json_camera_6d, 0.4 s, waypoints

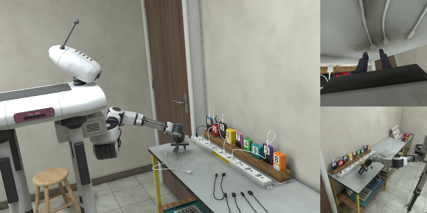R 133 258 2048, 16 54 83, -99 6 15, 32. Base. Camera 822, -10 -96 -26
{"arm": {"position": [0.133, 0.258, 2.048], "rotation": [-0.030, 0.842, -0.539, -0.987, 0.061, 0.151], "gripper": 0.032}, "base": [0.000, 0.000, 0.000]}

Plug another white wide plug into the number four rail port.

{"arm": {"position": [0.134, 0.276, 2.056], "rotation": [-0.020, 0.841, -0.540, -0.988, 0.065, 0.138], "gripper": 0.032}, "base": [0.000, 0.000, 0.000]}
